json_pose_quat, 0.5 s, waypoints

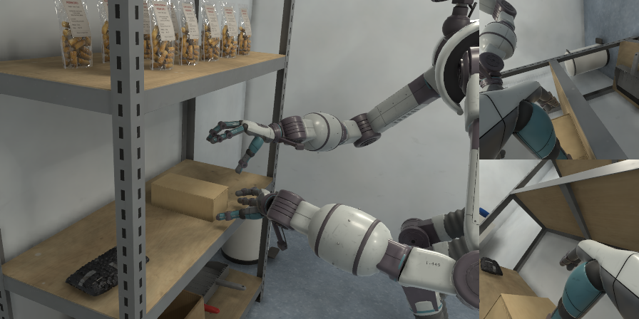R 753 216 176, 52 55 -65, 45 47 76, 119, tips 21 -14 152, 30 130 154, 6 130 154. L 692 293 41, 94 -2 -34, 2 100 -1, 119, tips 21 14 152, 30 -130 154, 6 -130 154. Camera 274 1335 601, 34 -88 -34, -92 -39 7
{"right": {"position": [0.753, 0.216, 0.176], "rotation": [0.150, 0.337, 0.844, 0.389], "gripper": 0.119, "thumb": [0.021, -0.014, 0.152], "index": [0.030, 0.130, 0.154], "middle": [0.006, 0.130, 0.154]}, "left": {"position": [0.692, 0.293, 0.041], "rotation": [0.574, 0.006, 0.819, -0.011], "gripper": 0.119, "thumb": [0.021, 0.014, 0.152], "index": [0.030, -0.130, 0.154], "middle": [0.006, -0.130, 0.154]}}

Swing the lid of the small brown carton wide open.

{"right": {"position": [0.787, 0.212, 0.175], "rotation": [0.150, 0.330, 0.846, 0.390], "middle": [0.006, 0.130, 0.155]}, "left": {"position": [0.739, 0.293, 0.040], "rotation": [0.574, 0.000, 0.819, -0.008], "thumb": [0.021, 0.013, 0.152]}}
